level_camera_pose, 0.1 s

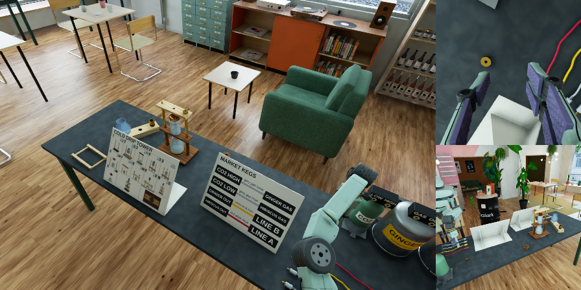R 551 889 537, 0 100 0, -8 0 -100, 50. Base. Camera 1073, 3 69 72, 100 -5 0
R638722384500600500492500400050 B500500500

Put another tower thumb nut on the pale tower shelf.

R636732390500600500522500403050
